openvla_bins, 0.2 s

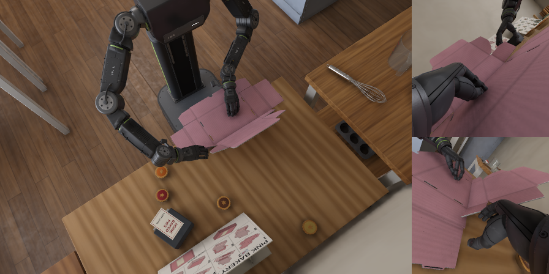R -34 76 1375, 34 28 90, 89 -39 -22, 52, tips 13 8 105, 17 72 105, 3 72 105, -11 73 102, -23 74 91. L 114 -109 1471, 13 90 43, -1 -43 90, 0, tips 10 -43 101, 18 -41 105, 2 -47 107, -11 -42 103, -24 -40 92. Base. Camera 2122, -9 -37 -93

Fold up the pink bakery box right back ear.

130 104 133 130 133 136 166 128 128 128 128 128 128 128 128 128 128 128 128 128 128 128 128 128 128 128 128 128 1 128 128 128 128 128 128 128 128 128 128 128 128 128 128 128 128 128 128
